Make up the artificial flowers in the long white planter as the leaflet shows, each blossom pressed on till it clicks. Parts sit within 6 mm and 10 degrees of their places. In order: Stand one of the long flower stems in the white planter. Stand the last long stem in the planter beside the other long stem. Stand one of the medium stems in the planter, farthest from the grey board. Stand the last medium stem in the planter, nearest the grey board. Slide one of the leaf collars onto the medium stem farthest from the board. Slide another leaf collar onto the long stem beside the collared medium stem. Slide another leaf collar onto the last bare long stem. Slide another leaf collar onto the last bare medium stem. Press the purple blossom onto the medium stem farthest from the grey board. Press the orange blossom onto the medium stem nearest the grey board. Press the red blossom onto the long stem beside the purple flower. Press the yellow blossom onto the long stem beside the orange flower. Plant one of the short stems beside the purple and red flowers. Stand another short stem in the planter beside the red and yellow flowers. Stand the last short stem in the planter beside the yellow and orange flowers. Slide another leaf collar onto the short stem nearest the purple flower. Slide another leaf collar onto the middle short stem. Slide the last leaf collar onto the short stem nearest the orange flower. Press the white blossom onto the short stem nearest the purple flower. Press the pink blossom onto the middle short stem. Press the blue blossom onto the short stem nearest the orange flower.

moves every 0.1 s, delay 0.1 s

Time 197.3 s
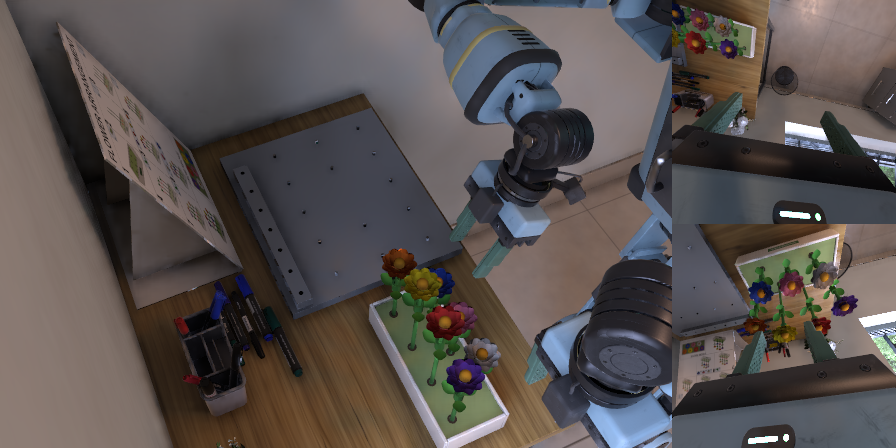C554 R537717393463592484539500408054e530661472 L548681318500600500541500409110e619645292

R504478489
R502489494
R500497498
R499500500
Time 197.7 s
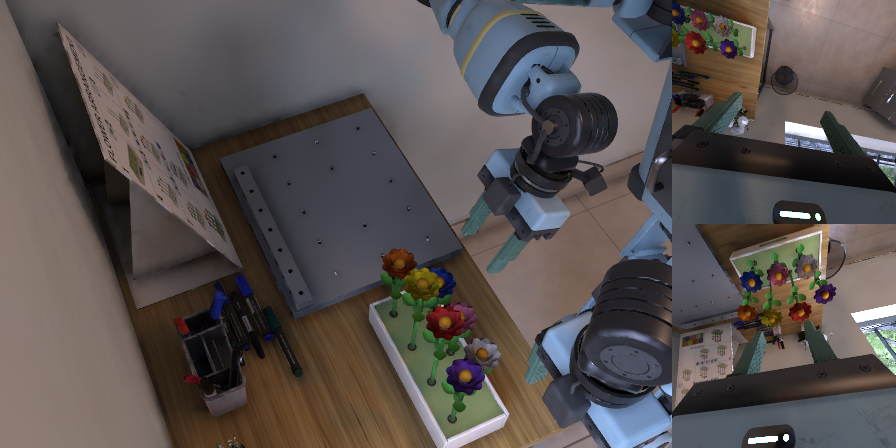C554 R539708389463592485539500408054e530657469 L549680318499600500541500409110e619645292

hold
hold
hold
hold
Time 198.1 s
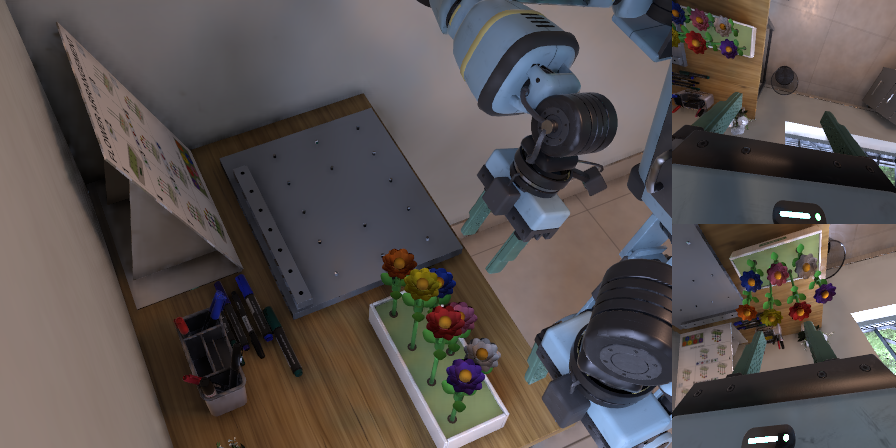C554 R538708389463592485539500408054e530657469 L548680318499600500541500409110e619645292

hold
hold
hold
hold
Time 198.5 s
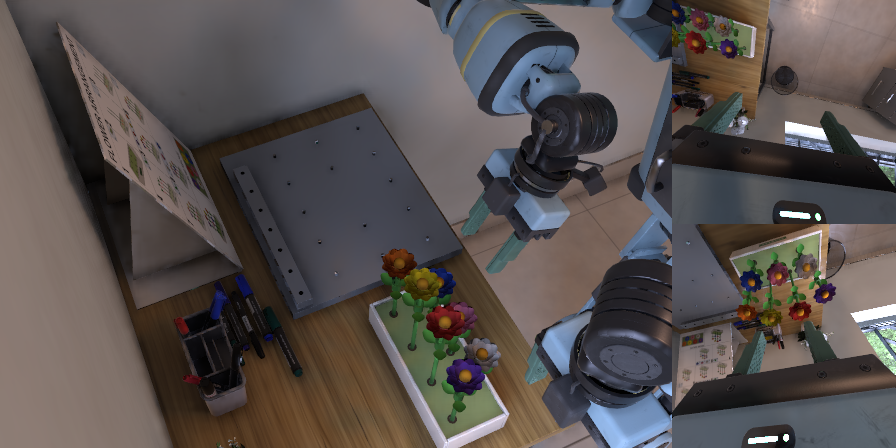C554 R538708389463592485539500408054e530658469 L548680318499600500541500409110e619645292

done
